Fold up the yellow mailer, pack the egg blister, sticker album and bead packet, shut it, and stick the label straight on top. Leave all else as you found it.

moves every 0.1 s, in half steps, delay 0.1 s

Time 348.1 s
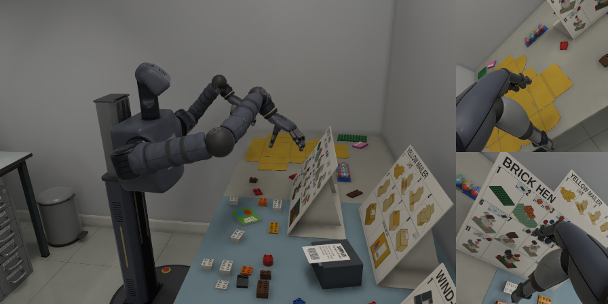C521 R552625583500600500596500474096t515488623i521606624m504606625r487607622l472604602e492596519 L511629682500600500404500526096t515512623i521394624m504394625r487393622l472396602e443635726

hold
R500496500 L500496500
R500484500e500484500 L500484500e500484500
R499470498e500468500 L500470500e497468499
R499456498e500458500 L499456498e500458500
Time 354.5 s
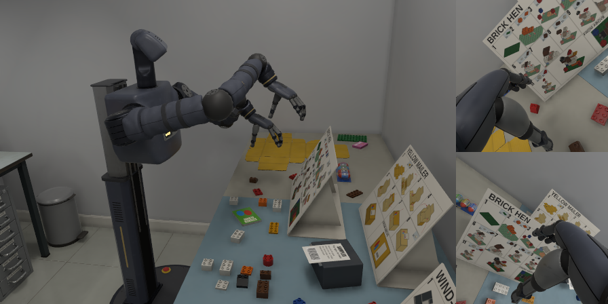C521 R552595583500600500596500474096t515488623i521606624m504606625r487607622l472604602e492567519 L535636618510599496407510536096t515512623i521394624m504394625r487393622l472396602e491628698

L491588501494500487500
L493582500494500487500
L494552499
L496518498
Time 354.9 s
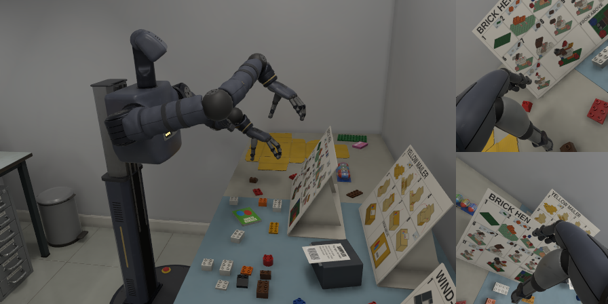C521 R552595583500600500596500474096t515488623i521606624m504606625r487607622l472604602e492567519 L535652618518598493409520536096t515512623i521394624m504394625r487393622l472396602e479633704

hold
L500500500
L500500500
Le487526487
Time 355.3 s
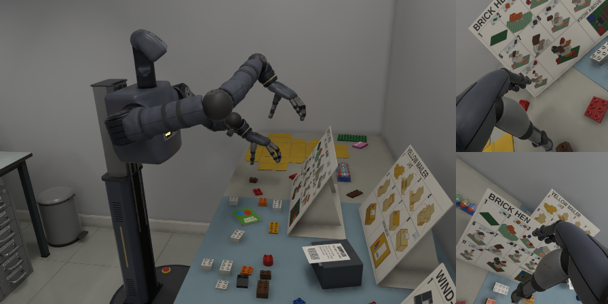C521 R552595583500600500596500473096t515488623i521606624m504606625r487607622l472604602e492567519 L534654617519598493409521535096t515512623i521394624m504394625r487393622l472396602e477634704

Le471554469
Le462566458
Le461566449
Le460564443
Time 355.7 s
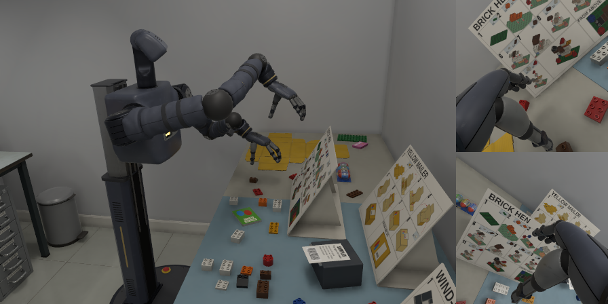C521 R552595583500600500596500474096t515488623i521606624m504606625r487607622l472604602e492567519 L534654617519598492409521536096t515512623i521394624m504394625r487393622l472396602e472643699

Le460562435
Le461560430
Le463554424
Le464548419
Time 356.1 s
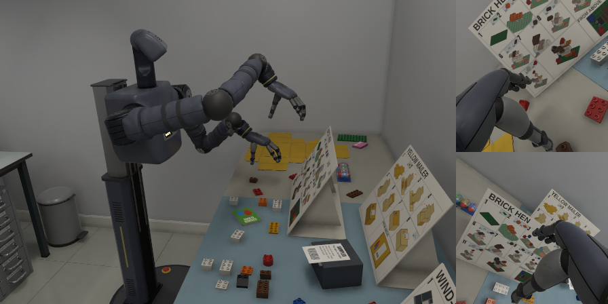C521 R552595583500600500596500474096t515488623i521606624m504606625r487607622l472604602e492567519 L534654618519598492409521535096t515512623i521394624m504394625r487393622l472396602e464656685

Le465542413
Le468538410
Le470530406
Le477520425
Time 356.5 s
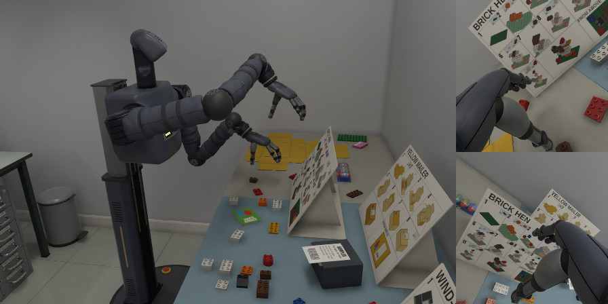C521 R552595583500600500596500473096t515488623i521606624m504606625r487607622l472604602e492567519 L534654618519598492409521535096t515512623i521394624m504394625r487393622l472396602e456665667

hold
hold
hold
hold
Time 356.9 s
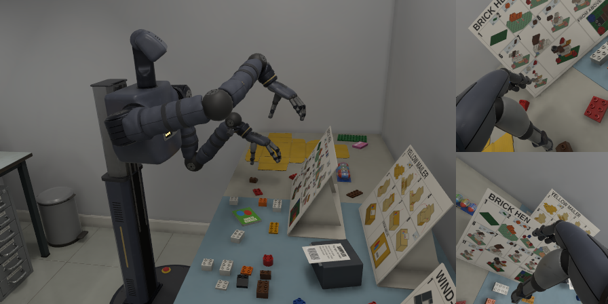C521 R552595583500600500596500474096t515488623i521606624m504606625r487607622l472604602e492567519 L534654618519598493409521535096t515512623i521394624m504394625r487393622l472396602e453668657

B499500496
B498500489
B496500480
B495500473
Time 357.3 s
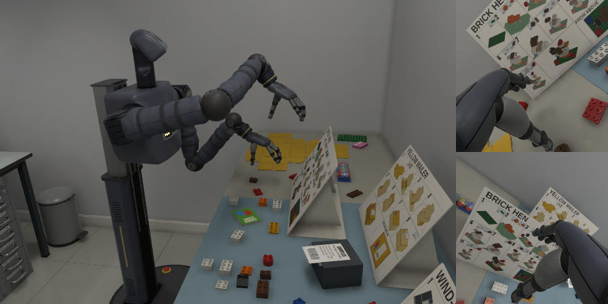C521 R552595580500600500596500472096t515488623i521606624m504606625r487607622l472604602e490567519 L534654615519598492410521537096t515512623i521394624m504394625r487393622l472396602e454668657

R498498497 B493500466
L501500497 B492500459
B491500453
B490501447
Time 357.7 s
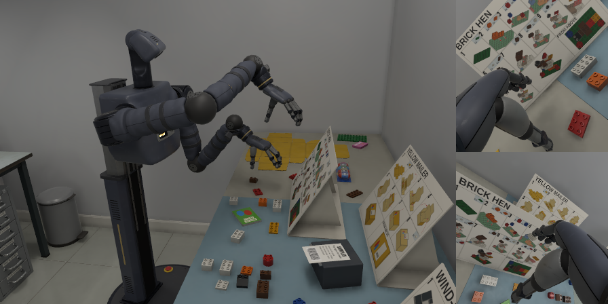C521 R546595566500600500592500461096t515488623i521606624m504606625r487607622l472604602e480567512 L533654603518598490414521547096t515512623i521394624m504394625r487393622l472396602e457668653

R499500498 B488501441
L497498499499502498500 B487501436
L497498499 B486501431
L500498500500500500500 B486501427
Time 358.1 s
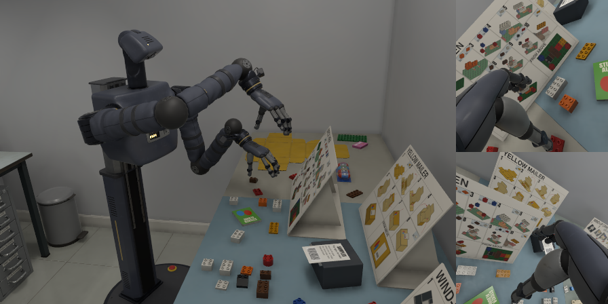C521 R534595544500600500584500445096t515488623i521606624m504606625r487607622l472604602e459567503 L527654582516598487425521562096t515512623i521394624m504394625r487393622l472396602e461668646

L500500500 B485501423
R499500498 B484501421
B484501418
B484501416
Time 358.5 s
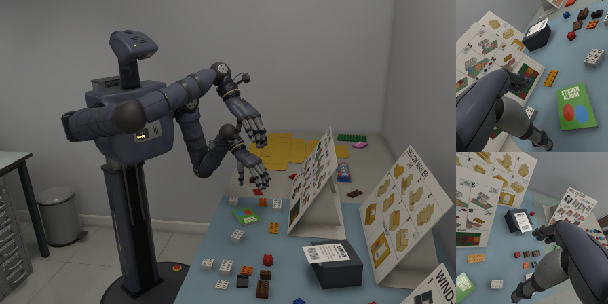C521 R512595519500600500569500428096t515488623i521606624m504606625r487607622l472604602e431567497 L515654558513598483441521578096t515512623i521394624m504394625r487393622l472396602e466668636

B483502415
B483502415
B484502416
B484502418
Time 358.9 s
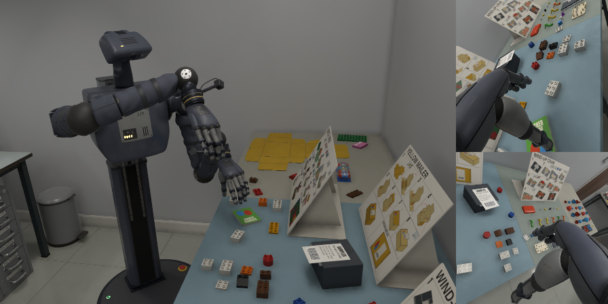C521 R482595499500600500548500412096t515488623i521606624m504606625r487607622l472604602e398567498 L495654536508598481462521590096t515512623i521394624m504394625r487393622l472396602e467668624

L500500500 B484502419
B484501422
B485501425
B486501428
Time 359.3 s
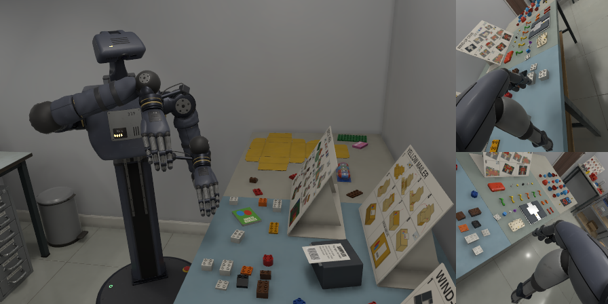C521 R451595487500600500526500403096t515488623i521606624m504606625r487607622l472604602e369567506 L472654520503598479485521597096t515512623i521394624m504394625r487393622l472396602e466668612

B487501431
B488501437
B489501442
R503500501 B490501448
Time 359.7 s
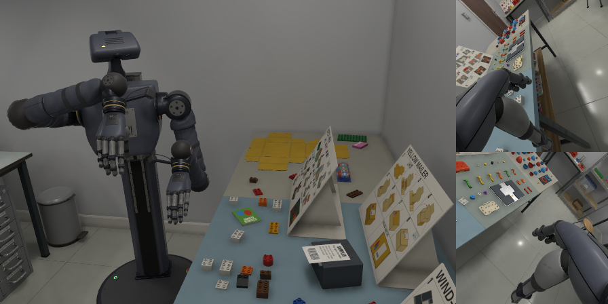C521 R423595484500600500506500400096t515488623i521606624m504606625r487607622l472604602e346567519 L450654512499598479505521598096t515512623i521394624m504394625r487393622l472396602e463668602

B491501454
R503500501 L503500501 B492501461
B493501468
B495501475
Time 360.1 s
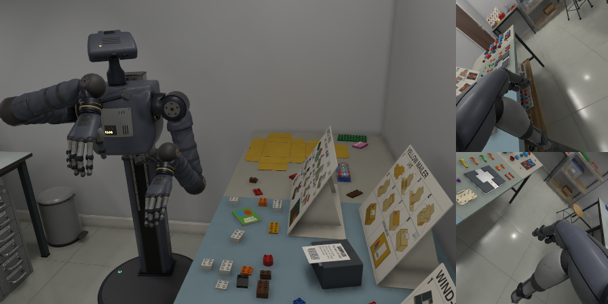C521 R405595485500600500493500400096t515488623i521606624m504606625r487607622l472604602e332567531 L435654509496598479518521596096t515512623i521394624m504394625r487393622l472396602e459668597

B497501483
R503500501 L503500501 B498501490
B498501496
B491501499
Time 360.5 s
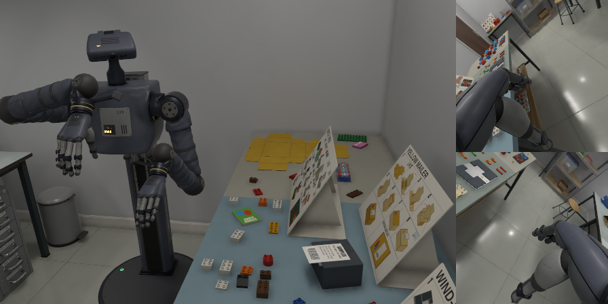C521 R399595486500600500488500401096t515488623i521606624m504606625r487607622l472604602e327567536 L430654508495598480522521595096t515512623i521394624m504394625r487393622l472396602e458668595

B480501500
R499496506 B467500503
B456500506
B447500504
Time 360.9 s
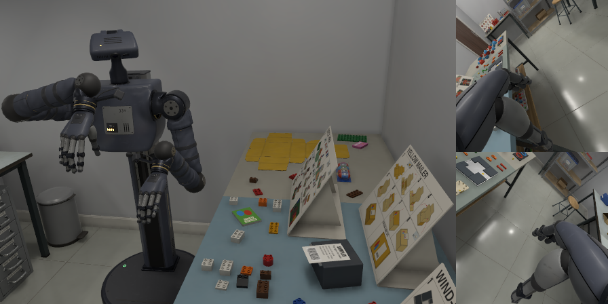C521 R399596495500600500488501401096t515488623i521606624m504606625r487607622l472604602e327567544 L431655518495598480523520595096t515512623i521394624m504394625r487393622l472396602e459667602

B441500503
B436500504
B434499503
B435499503
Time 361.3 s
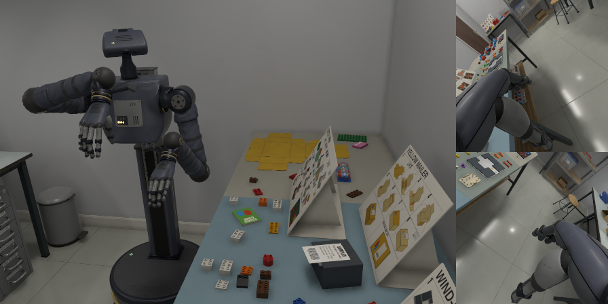C521 R402595521500600500488500401096t515488623i521606624m504606625r487607622l472604602e330567569 L434654544495598480523521595096t515512623i521394624m504394625r487393622l472396602e462667626

B439499502
B444499501
B452499500
B462499499
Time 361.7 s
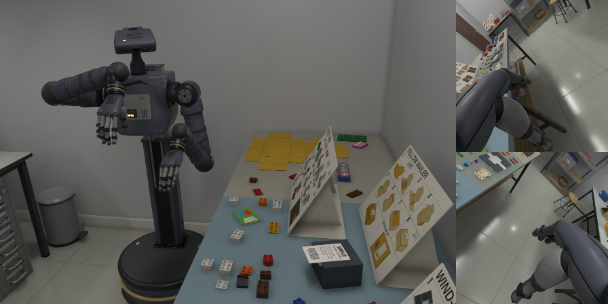C521 R406595547500600500488500401096t515488623i521606624m504606625r487607622l472604602e334567595 L438654570495598479522521595096t515512623i521394624m504394625r487393622l472396602e465667653

B473499499
B485499499
B496499499
B500499503
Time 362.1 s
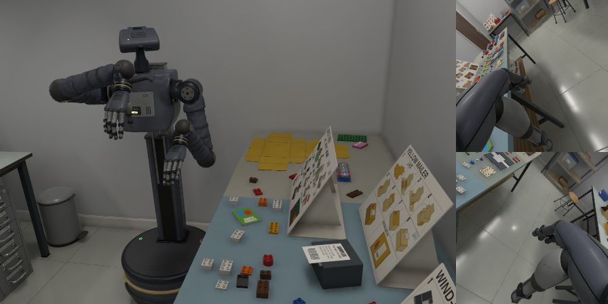C521 R408595558500600500488500401096t515488623i521606624m504606625r487607622l472604602e336567607 L439654580495598479522521595096t515512623i521394624m504394625r487393622l472396602e467668666

B501499511
R501500502 B500499519
B500499526
B500499533
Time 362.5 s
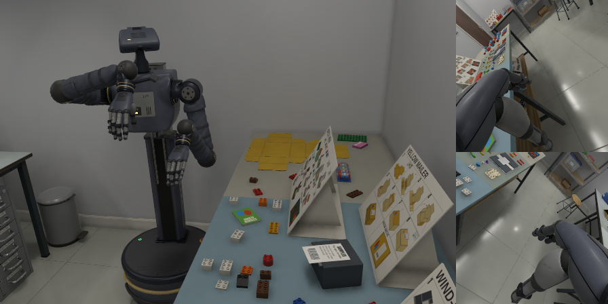C521 R413595557500600500492500400096t515488623i521606624m504606625r487607622l472604602e338567605 L444654581496598479518521596096t515512623i521394624m504394625r487393622l472396602e468668668

R502500499 L502500499 B500499539
B500499545
R503500501 B500499550
B500499556
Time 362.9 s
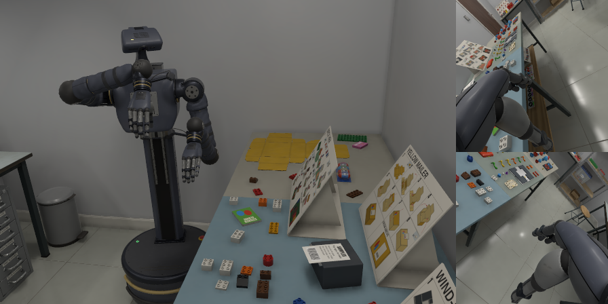C521 R430595559500600500504500400096t515488623i521606624m504606625r487607622l472604602e350567599 L458654587499598479506521598096t515512623i521394624m504394625r487393622l472396602e471667676

L501500502 B500499561
L501500502500498500500 B501499566
B501499570
B500499574
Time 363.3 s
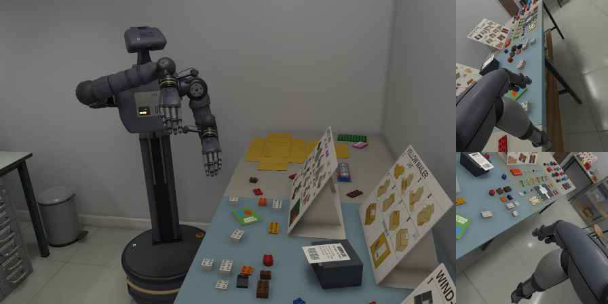C521 R456595568500600500523500403096t515488623i521606624m504606625r487607622l472604602e368567592 L477654600503598479487521597096t515512623i521394624m504394625r487393622l472396602e473668689

B500499576
R500498504 B500499579
B500499582
B501499584
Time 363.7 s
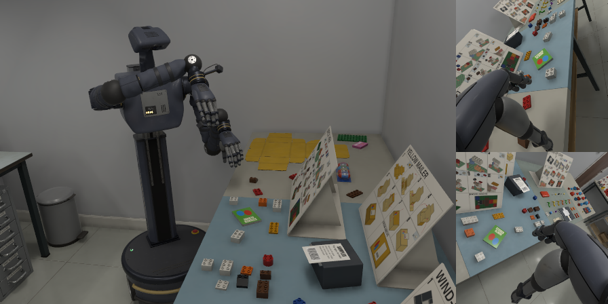C521 R484595585500600500545500411096t515488623i521606624m504606625r487607622l472604602e393567587 L498654621507598480465521591096t515512623i521394624m504394625r487393622l472396602e473668706

L501500502 B501499584
B501499586
B500499586
B501499586
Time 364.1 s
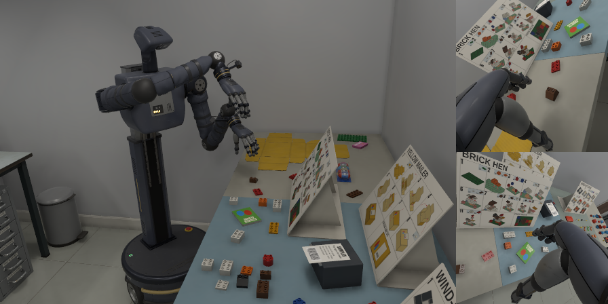C521 R510595610500600500566500425096t515488623i521606624m504606625r487607622l472604602e421567589 L514654649512598483443521580096t515512623i521394624m504394625r487393622l472396602e469668724

B501499584
B501499583
B501499581
B501499579
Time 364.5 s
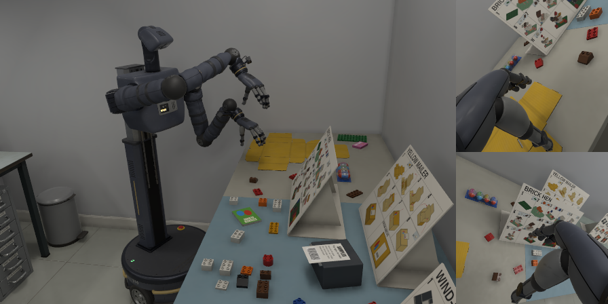C521 R529595640500600500583500444096t515488623i521606624m504606625r487607622l472604602e448567598 L523654679516598487425521563096t515512623i521394624m504394625r487393622l472396602e460668741

B501499576
B501499572
B501499568
B500499564
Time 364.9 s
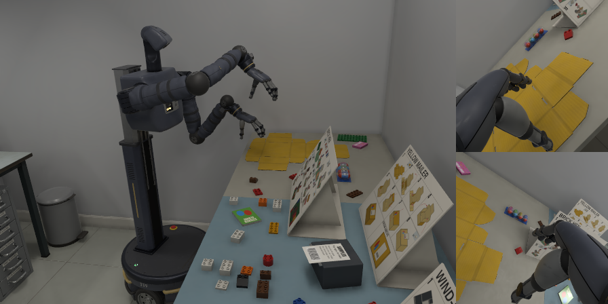C521 R538595671500600500593500463096t515488623i521606624m504606625r487607622l472604602e469567612 L524654707519598490413521545096t515512623i521394624m504394625r487393622l472396602e449668754

L499500498 B501499559
B501499553
R501500497 B501499548
L501500497 B501499543
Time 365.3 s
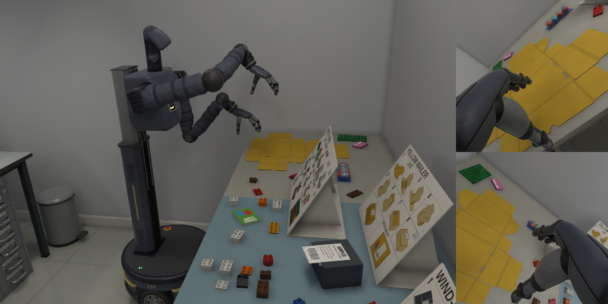C521 R541595695500600500598500480096t515488623i521606624m504606625r487607622l472604602e483567626 L520654728520598494407521529096t515512623i521394624m504394625r487393622l472396602e438668762

B501499537
R499500498 B501499531
B500499523
B500499517
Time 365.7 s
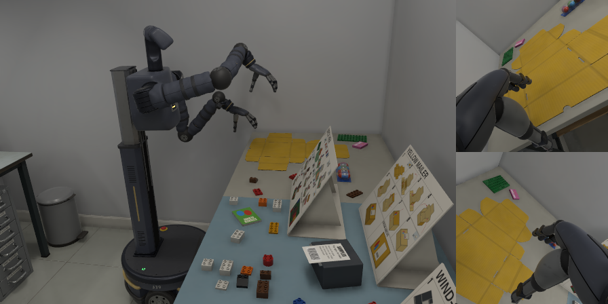C521 R540595710500600500600500490096t515488623i521606624m504606625r487607622l472604602e491567636 L517654741521598496404521519096t515512623i521394624m504394625r487393622l472396602e430668766

R500500496 L501498497 B501499510
L501498497500502500500
hold
hold
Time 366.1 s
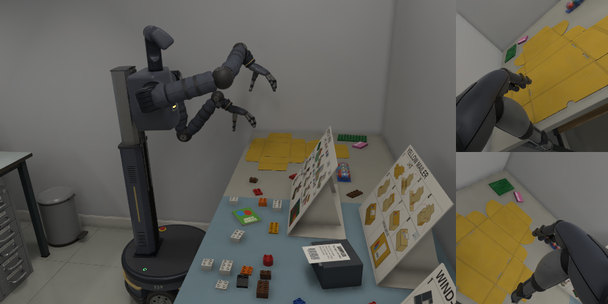C521 R540595713500600500600500493096t515488623i521606624m504606625r487607622l472604602e493567639 L516654743521598496404521517096t515512623i521394624m504394625r487393622l472396602e428668767

R498498501
hold
hold
hold
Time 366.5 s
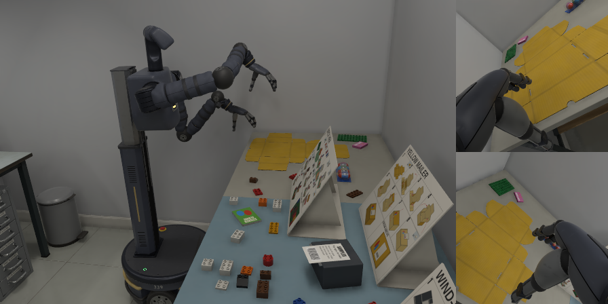C521 R540595713500600500600500493096t515488623i521606624m504606625r487607622l472604602e493567639 L516654743521598496404521517096t515512623i521394624m504394625r487393622l472396602e429667767

B500500500
Li499500500m500509500r500502501
Li497500500m500530494r500525500l501510505
Li495500500m501553474r501555484l504540505
Li495500500m502551453r502560458l507562484
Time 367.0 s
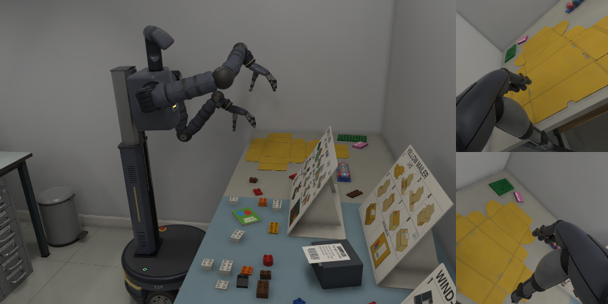C521 R540595713500600500600500493096t515488623i521606624m504606625r487607622l472604602e493567639 L516654743521598496404521517096t515512623i520394624m504406625r487400623l472397603e429667767

Lm502530457r502539446l506552457
Ll503525456
Ll500503472
Lm500501498r501500496l500500493
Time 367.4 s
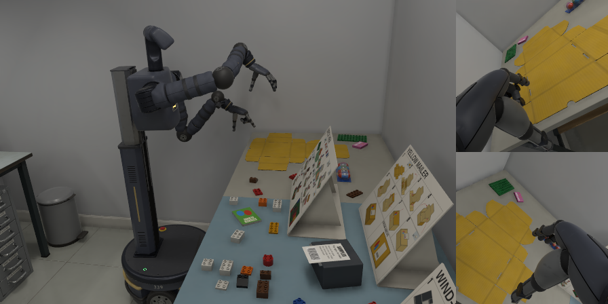C521 R540595713500600500600500493096t515488623i521606624m504606625r487607622l472604602e493567639 L516654743521598496404521517072t515512623i515395624m506456577r490460570l479462570e429667767

Ll501500498
R504510500500494500500m500499500r500499500 L508506490t500498501i500502501r500500499l501500498e505498511
R513526499500482500500 L521520477l501500498e513494520
R521540499500470500500t500504501i500498501r500499500l500499501 L530528469499502503500t500495501i500504501l500499498e519494519
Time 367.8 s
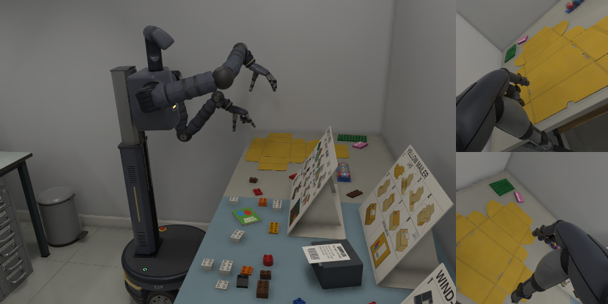C521 R540596713500600500600500495096t515488623i521606624m504606625r487606622l472604602e493567638 L516655742521598496404521517071t515512623i515395624m506457575r490460566l479461561e429667768

R522546498500466500500t500512503i500494502m500497501 L529528468t500491502i500513503m500500499r500500499e519496507
R522546498499464498500t500506501i500496501m500497500r500498500 L523524472501500502500t500495501i500502501r500499500e514498496
R518542498499462498500t500498500i500499500m500499500 L515518474501500502500t500491502i500509502
R514538500500462500500t500495499m500499500r500498500l500499501 L508514479t500481503i500519502m500500497r500499498l500500498
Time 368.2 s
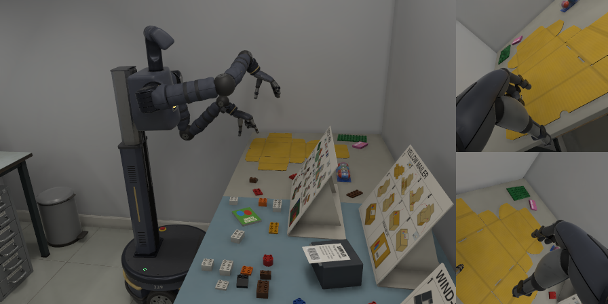C521 R545605713500600499598500518091t515496625i521601626m504603626r488605622l472603603e494574633 L522661736519598496404519518060t515505625i515404626m506457574r490460565l479461560e433667769

R514538500500464500500 L505510481498502501500t500500499i500500499m500500501r500500501l500501500e506498501
R515538498500464500500t500501500i500503499m500498500r500499500l500498501 L502508487i500490497m500500501e505496509
R513538499500464500500t500501500r500499500 L498506489501500502500e505498504
R513540499502464499500t500503501i500504499m500500499r500498500 L496504490501500502500t500501498i500498497e502500496
